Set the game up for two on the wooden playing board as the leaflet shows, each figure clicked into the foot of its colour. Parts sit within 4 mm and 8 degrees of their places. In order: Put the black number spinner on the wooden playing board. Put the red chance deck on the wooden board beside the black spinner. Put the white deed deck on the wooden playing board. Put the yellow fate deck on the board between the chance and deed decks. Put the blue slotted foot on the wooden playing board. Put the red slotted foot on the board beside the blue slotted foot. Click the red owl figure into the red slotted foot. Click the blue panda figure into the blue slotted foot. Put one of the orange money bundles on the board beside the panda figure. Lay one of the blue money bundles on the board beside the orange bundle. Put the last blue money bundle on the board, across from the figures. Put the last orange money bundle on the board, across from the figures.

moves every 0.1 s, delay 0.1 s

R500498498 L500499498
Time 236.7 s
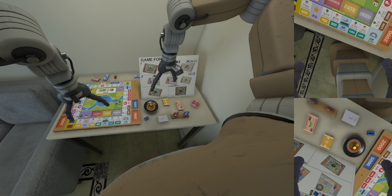C551 R525591347500600500412500452126t500426646i500574647e573505329 L440591306500600500588500548126t500575646i500426647e415506259

R500499498
Re497498502 L500500498e500499503
Re496496504 Le500497503
Re496494504 L499499498e500495504
Re497495503 L499499498e500497503
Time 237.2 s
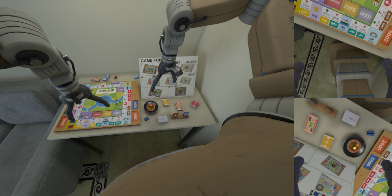C551 R524594347500600500412500452126t500426646i500574647e573506330 L439594306500600500588500548126t500575646i500426647e415508260

R500498498e497496502 Le500498503
hold
hold
hold
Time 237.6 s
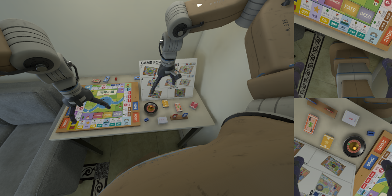C551 R524597347500600500412500452126t500426646i500574647e572508330 L439597306500600500588500548126t500575646i500426647e414510260

L500498498
hold
Rt500509500i500491500 L497505498
Rt500512500i500488500 L488520498501501500500
Rt500511500i500489500 L481534498
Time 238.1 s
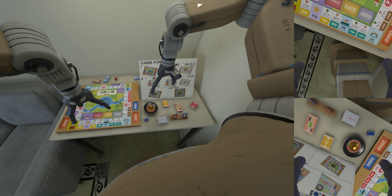C551 R524597347500600500412500452115t500434647i500565647e572508330 L437601306500600500588500548126t500575646i500426647e413512260

Rt500508499i500490499 L478540498500502500500
Rt500506500i500489500 L478541498500502500500
Rt500505500i500489500 L478541498501502500500
Rt500506500i500488500 L479540498501502500500
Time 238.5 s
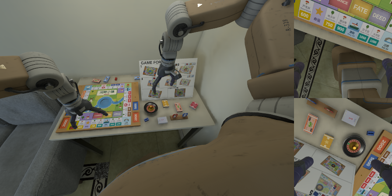C551 R525597347500600500412500452092t500443646i500552647e573508330 L429618306500600500589500546126t500575646i500426647e408523262

Rt500507500i500489500 L478540498
Rt500508500i500489500 L482533498501501500500
Rt500508500i500495500 L489519498501501500500
Rt500508500i500495500
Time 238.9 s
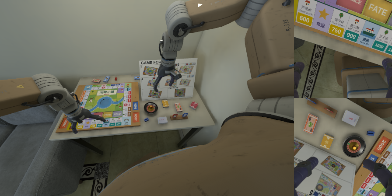C551 R525597347500600500412500452071t500453646i500540647e573508330 L422632306500600500590500544126t500575646i500426647e406532262

Rt500508500
Rt500503500i500499500
Rt500503500i500490499
Ri500499500
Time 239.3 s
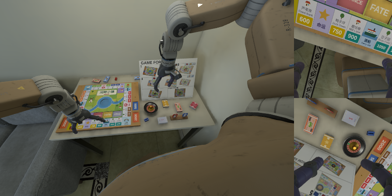C551 R525597347500600500412500452061t500459646i500536647e573508330 L422632306500600500590500544126t500575646i500426647e405532262

R499498498t500505499i500494499 L500498498
R499497497t500502500i500504500 L500497497
Rt500501500i500503500
hold
